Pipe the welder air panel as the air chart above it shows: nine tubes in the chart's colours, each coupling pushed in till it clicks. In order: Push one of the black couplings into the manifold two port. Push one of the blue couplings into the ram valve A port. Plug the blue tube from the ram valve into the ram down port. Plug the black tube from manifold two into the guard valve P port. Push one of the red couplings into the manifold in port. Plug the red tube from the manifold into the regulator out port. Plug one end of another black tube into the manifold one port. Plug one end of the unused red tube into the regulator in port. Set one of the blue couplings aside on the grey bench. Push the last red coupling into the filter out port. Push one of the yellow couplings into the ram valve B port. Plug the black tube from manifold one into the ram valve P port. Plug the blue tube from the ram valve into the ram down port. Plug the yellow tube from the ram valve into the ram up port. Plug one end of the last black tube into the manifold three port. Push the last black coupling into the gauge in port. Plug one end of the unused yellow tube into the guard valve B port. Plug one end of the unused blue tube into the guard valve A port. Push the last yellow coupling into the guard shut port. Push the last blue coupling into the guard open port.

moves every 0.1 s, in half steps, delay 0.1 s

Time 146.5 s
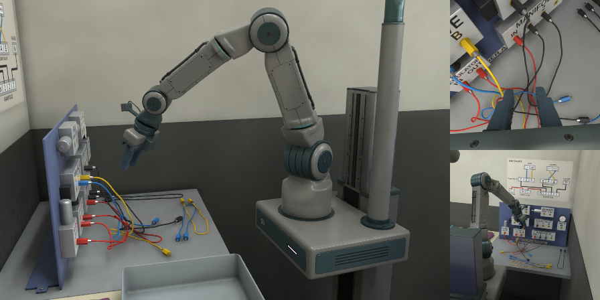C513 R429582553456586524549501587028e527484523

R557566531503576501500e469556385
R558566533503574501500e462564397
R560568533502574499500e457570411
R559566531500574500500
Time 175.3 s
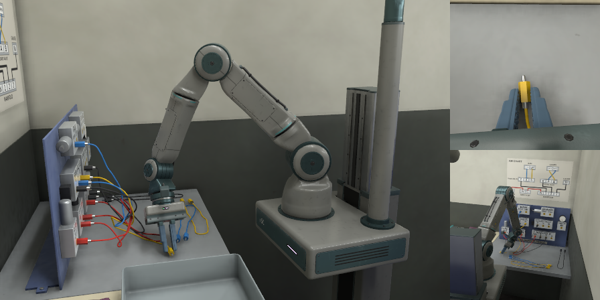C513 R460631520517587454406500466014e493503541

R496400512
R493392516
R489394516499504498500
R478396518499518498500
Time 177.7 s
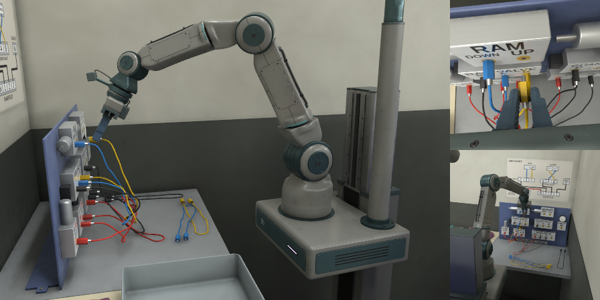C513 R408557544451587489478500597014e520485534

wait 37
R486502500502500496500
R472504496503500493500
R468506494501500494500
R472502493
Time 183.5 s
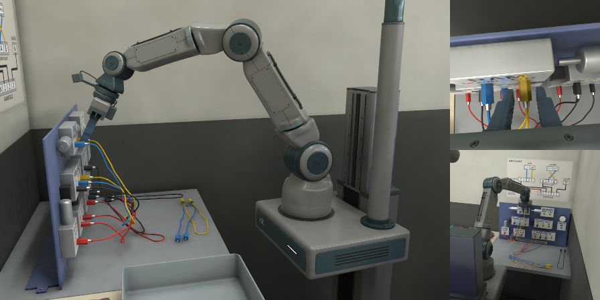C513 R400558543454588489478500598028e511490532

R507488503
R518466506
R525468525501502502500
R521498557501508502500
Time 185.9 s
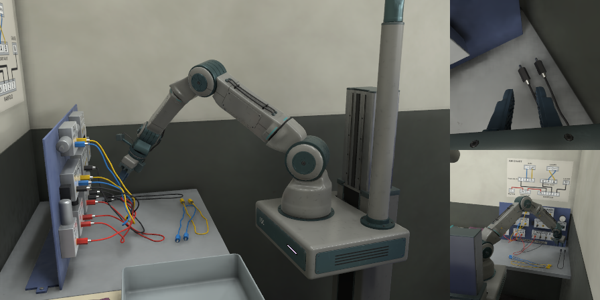C513 R399617625445583510518500598028e486518573

hold
hold
hold
R484518501500504496505
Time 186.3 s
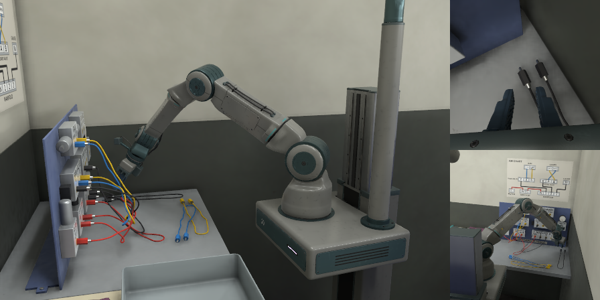C513 R398620625445583510518500598028e485520574

R467536504497508492500
R459550502497508488500
R464548503498506489500
R477540500500504496500
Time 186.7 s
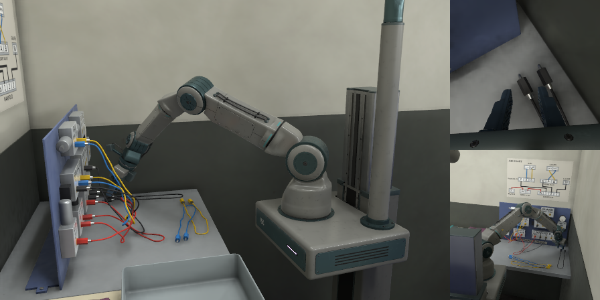C513 R391627626451586511522500597033e478530571

R488530500
R497516502
R501506502500500500500
hold
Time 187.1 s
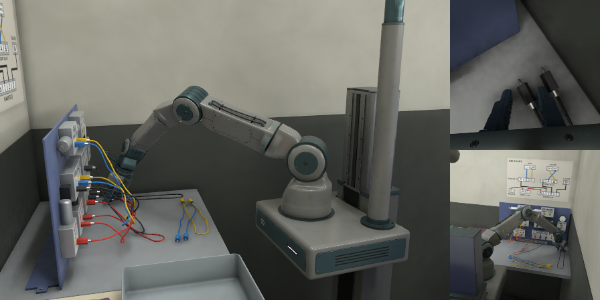C513 R389633626452587512524500597033e475537570

hold
R499498498500500500467
hold
R500500500
hold
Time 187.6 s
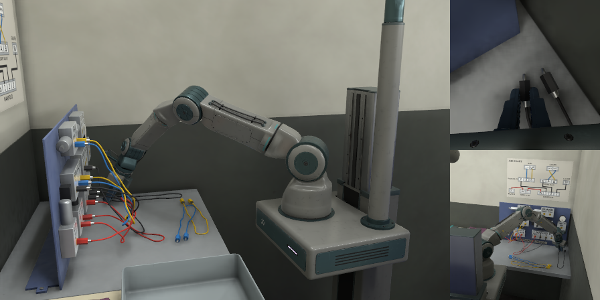C513 R389632626452587512524500597012e475537570

hold
hold
R500500500
R506492499
R511484498
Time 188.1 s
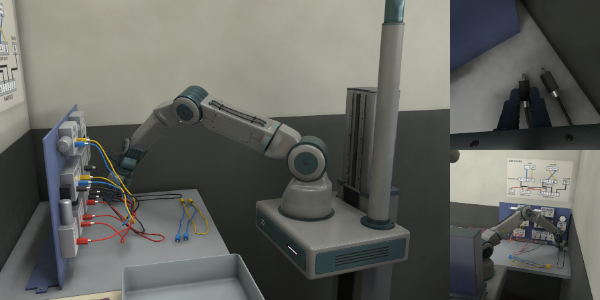C513 R389632626452587512524500597013e475537570

R512476497
R510478496
R506486499
hold
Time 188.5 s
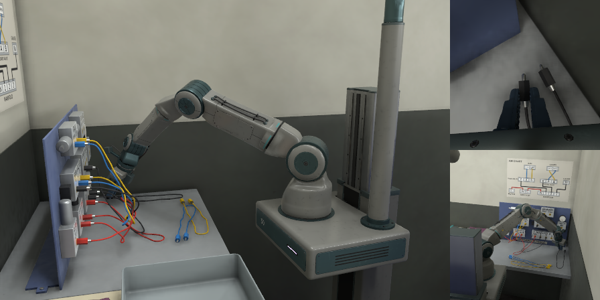C513 R391628626452587512524500597013e477532570

hold
R500500500
R502496499
R511480495
R523458488500496500500
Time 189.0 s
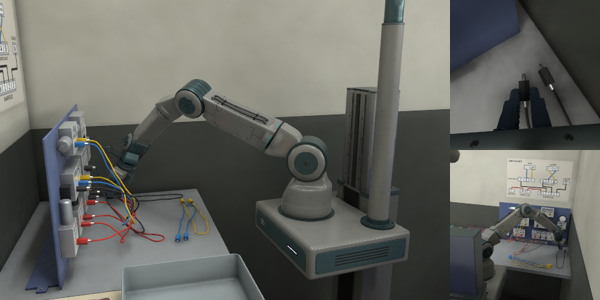C513 R392628626452587512524500597013e477532569

R528442462500478500500
R527440437500458500500e539434495
R522446418500446500500
R513456414500442500500
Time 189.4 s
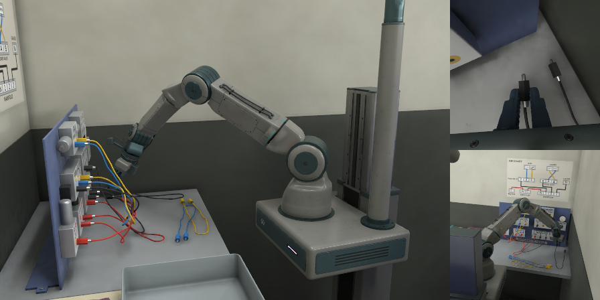C513 R397617618450587505509500600013e483520568

R491478435499458498500
R472500463499478498500
R475510482
hold
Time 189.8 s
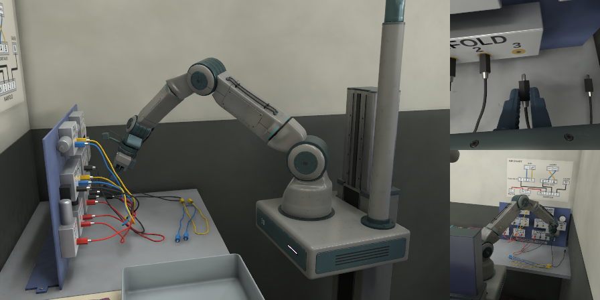C513 R396612605452587489479500598013e486516568

R500498500
R500500500
hold
R494500499502498492500
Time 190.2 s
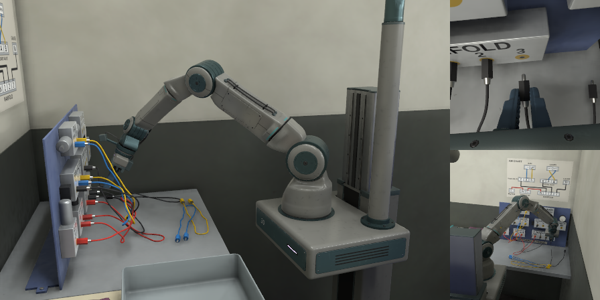C513 R394612604452587489478500598013e485517568

R486498497503498486500
R476500491503498486500
R471500492503500489500
R470500493
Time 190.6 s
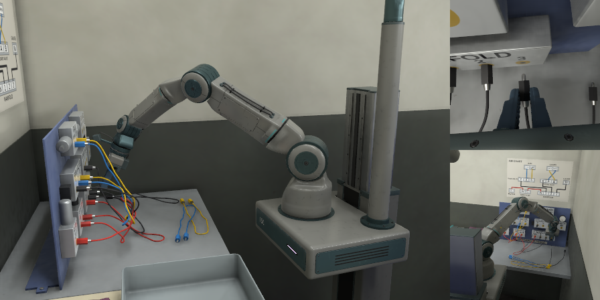C513 R392612603458590490477500597013e481521565

R472500493
R474500492
R469500491
hold
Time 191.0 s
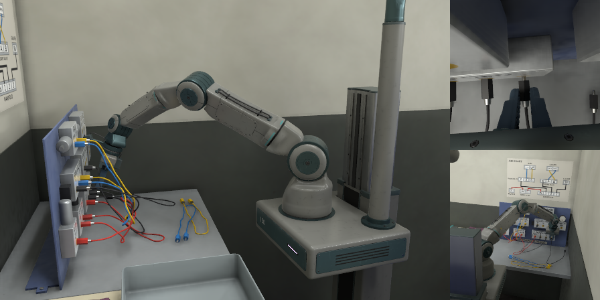C513 R388612603462592491477500597013e478526564

R481502495500500504500
R491502496
R499502498
R502500499
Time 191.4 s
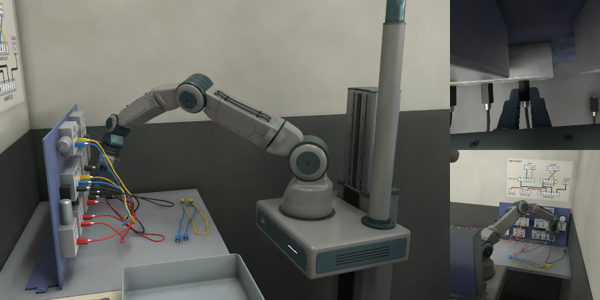C513 R386612602462592491477500597012e478527564

R504500500
R504500500
hold
hold
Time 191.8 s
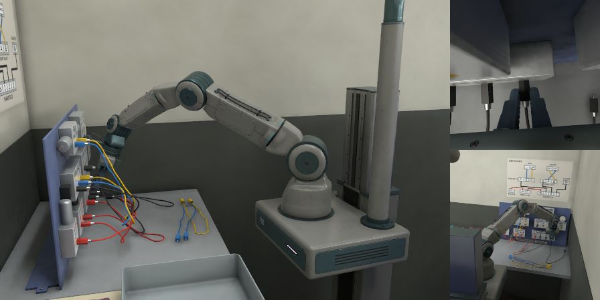C513 R386612602460591491477500597012e478525564

R503500498499498498535
R504500500
R503498501500500500500
hold
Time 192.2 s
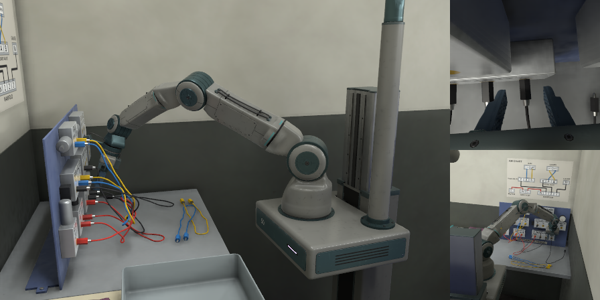C513 R387612602461592491477500597047e478526564

R506488501
R514468503
R523464519499514503500
R531482542499540510500
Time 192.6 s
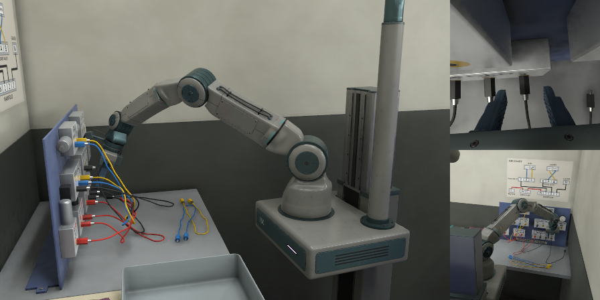C513 R389608603460591491478500598047e480523564

R532512563500560514500e516472488
R529534574501568516500e503490486
R525546574503572517500e492506484
R523548575506574517500e482520478
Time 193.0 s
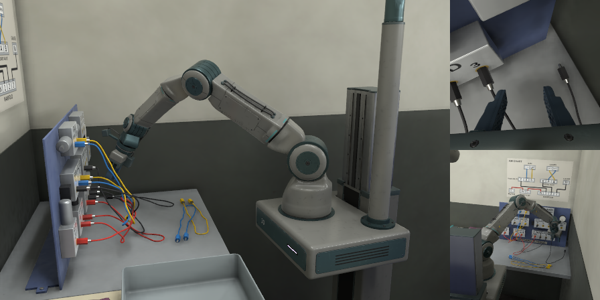C513 R395611617451587511522500598047e483517562

R522542566507564515500e476528473
R517534551507550512500e473532472
R510522531507532507500e480526475
R504510514504514502500e489514486
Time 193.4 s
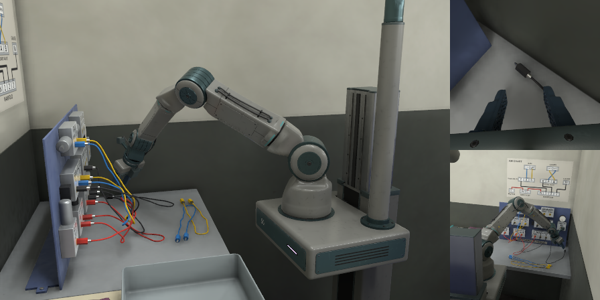C513 R399620629453581536560500580047e479523557

Re497504495
hold
hold
hold
R486518508495500496500
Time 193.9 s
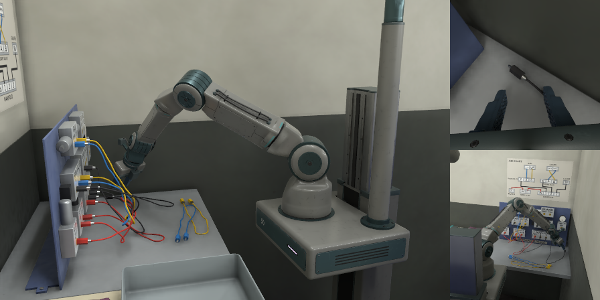C513 R399620630453580538563500578047e477524555

R471536518492500491500
R464550522494500490500
R471548518495500491500
R486538504495492496500
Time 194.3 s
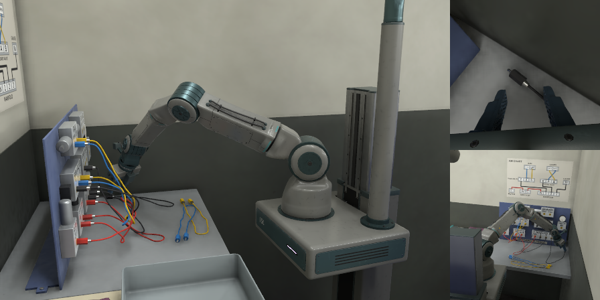C513 R395627633458584535563500578047e472535556

R498526485497484499500
R509510469500472500500
R512502455500464500500
R505500462500464500500
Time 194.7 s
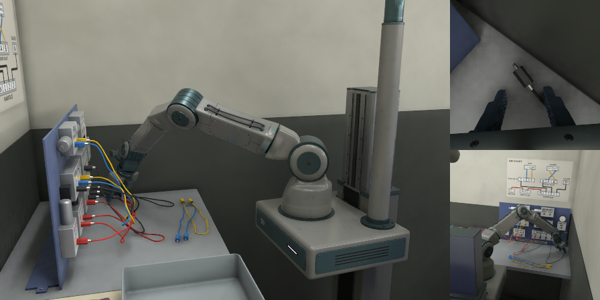C513 R393632631456585528554500584048e472537561

R492500479498468501500
R477502500498476501500
R469500514500486500500
R479500511500494500500
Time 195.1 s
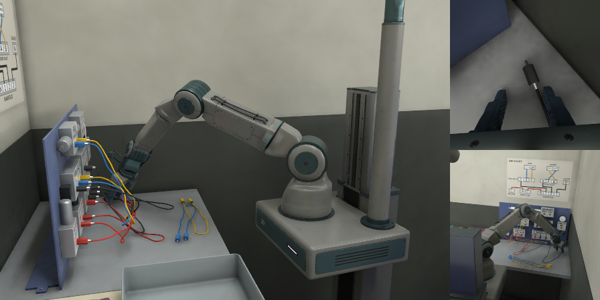C513 R392633626450585517533500594047e476533569

hold
hold
R500500500500500500500
R498500501500500500486
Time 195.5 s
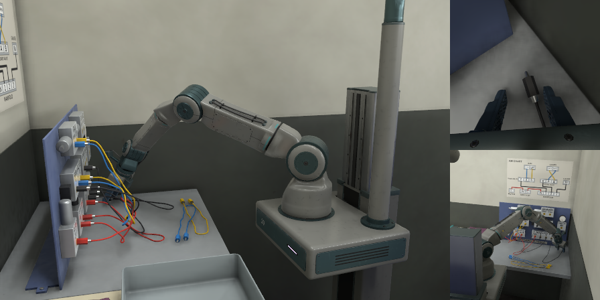C513 R389633628450585516530500595047e475536570

R493500504
R489500509
R490500506
hold
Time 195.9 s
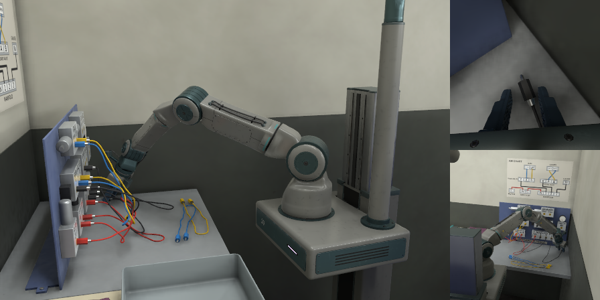C513 R388633629450585516530500595033e474538570

hold
hold
hold
hold
R500500500500500500466
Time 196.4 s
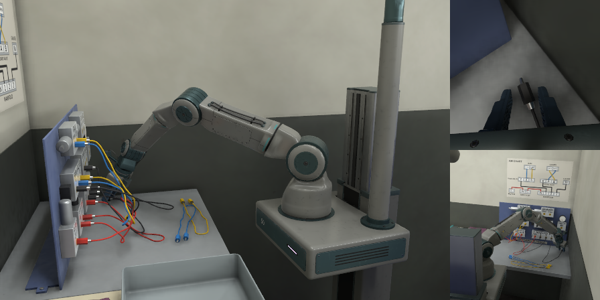C513 R387633629450585516530500595033e474538571

hold
hold
hold
hold
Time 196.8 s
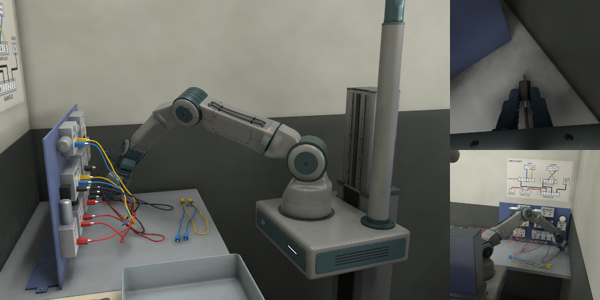C513 R387632629450585516530500595014e474538571

hold
R506490499
R518470496
R531442490
R541422486500498500500
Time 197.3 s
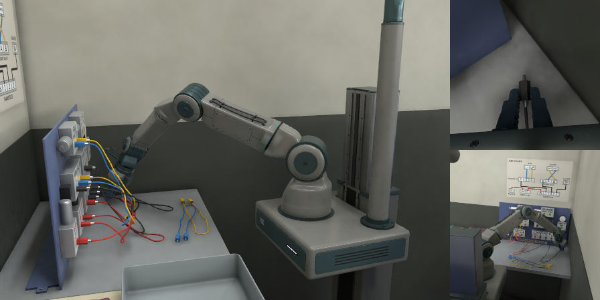C513 R390628628450585516530500595014e476535570

R543410485503492498500
R535402488505482497500e538428474
R519398488510472496500e537440480
R504396491517460497500e535452492
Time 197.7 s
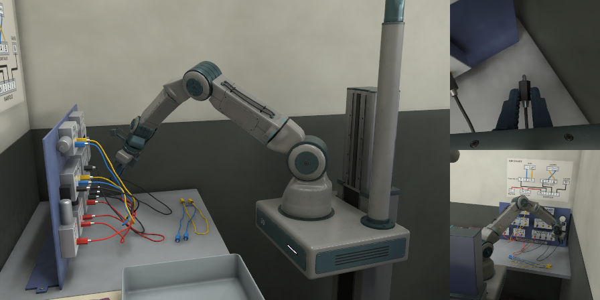C513 R398609625449585514522497598014e484518566

R493394493521450499500e534460502
R487394494520446502500
R474418492515456502500
R463462493510474501500
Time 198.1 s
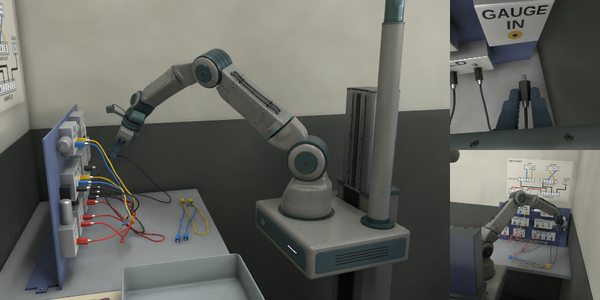C513 R396587624446584507486483597014e491509566

R463494490506488501500
R480504494
hold
hold
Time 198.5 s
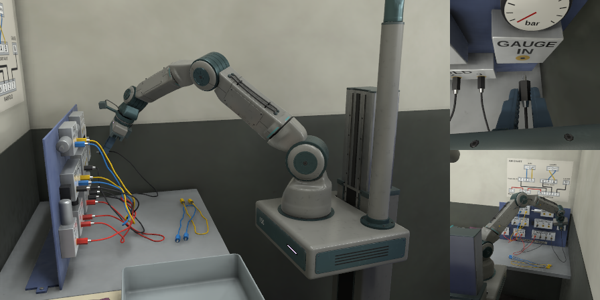C513 R390585622445583505478479595014e489512567

hold
hold
R486500497499496503500
R474502492499494503500
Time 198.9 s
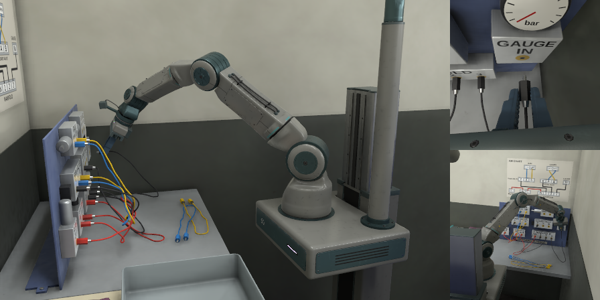C513 R390584622444583505478479595014e489512567

R470502493499494503500
R471500492
R475498494
R478502495
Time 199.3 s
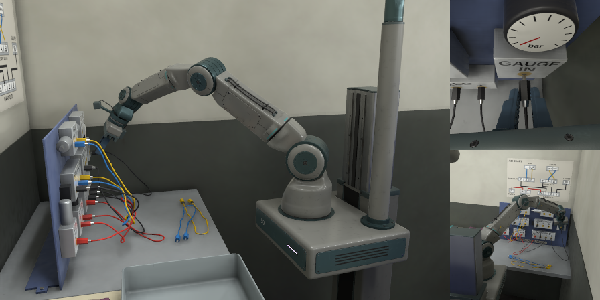C513 R384585621443582503475479595014e487515569

R474502492
R471502492
R474502492
R481502493
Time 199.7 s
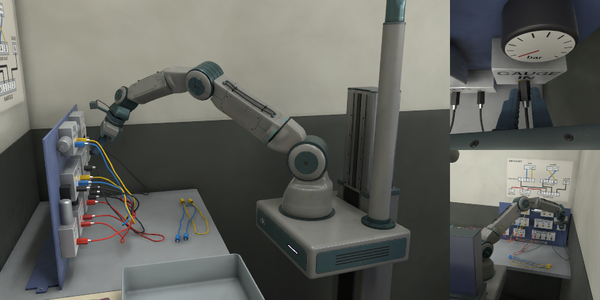C513 R382585621444583503475480595014e484519569

R490502495
R498502497
R502502496
R503500498
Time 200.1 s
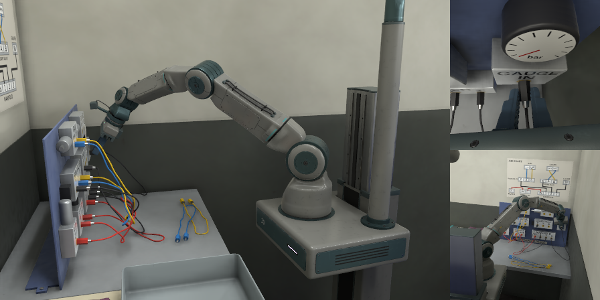C513 R382585621443582504476479595014e485518568

R504500500
hold
hold
R504500495499500498514
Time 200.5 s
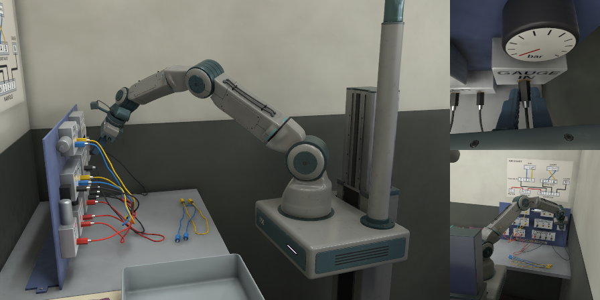C513 R382585621443582504476479595014e485517569

R503500498
hold
hold
R510490501
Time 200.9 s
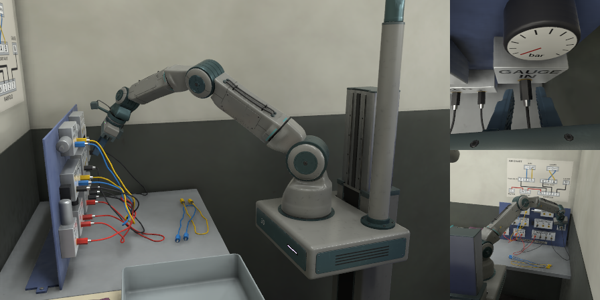C513 R383585620443582503476479595028e485517569

R523468500
R541442498
R556426496500502500500
R571436494499510498500
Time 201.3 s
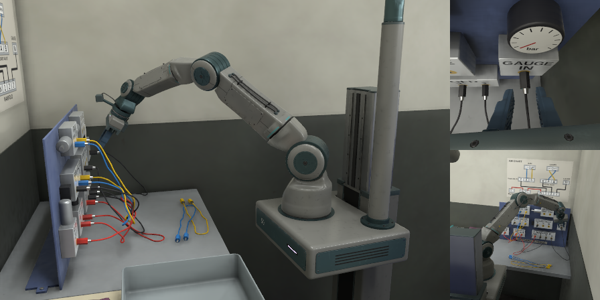C513 R389576620443582503476479595028e490511567

R587466493496524498500
R592504493495534496500e553444449
R589536492495542496500e538460448
R583554493493544497500e530472453
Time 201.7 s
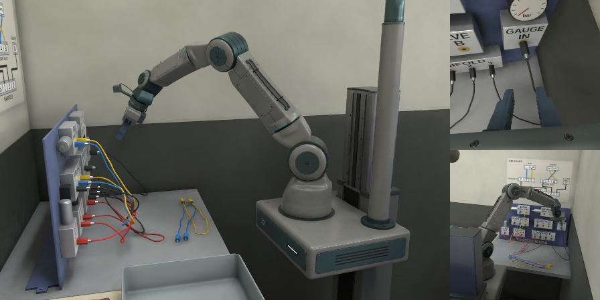C513 R407572619446583512494482598028e502498559

R581560494493546497500e522478460
R583560493493546497500e517484463
R583562493494546499500e513488464
R581560494493546500500
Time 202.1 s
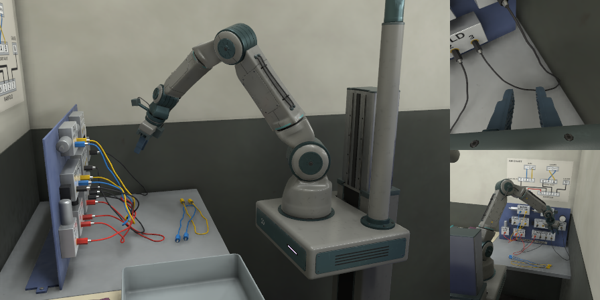C513 R425584617453584525527487595028e507492551

R581560494493546500500
R583560493494546501500
R583560493494544501500
R583560493494544501500
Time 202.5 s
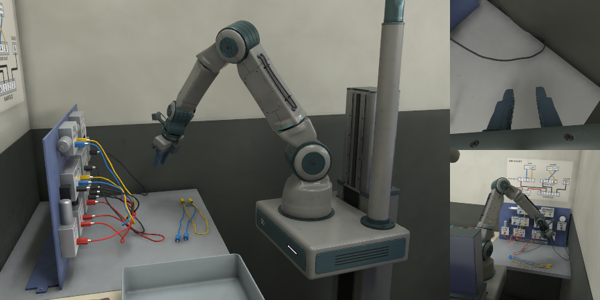C513 R442597616462585536558492581028e509491545

R581560494494546501500
R583560493495546503500
R583560493495546503500
R577556495495542503500
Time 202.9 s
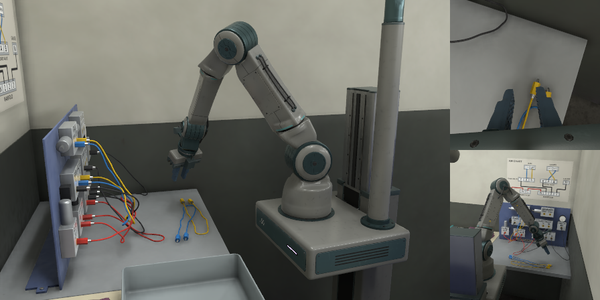C513 R460610614473586543582497558028e508492543

R560546494497534502500
R540528496498522501500
R518512498
hold
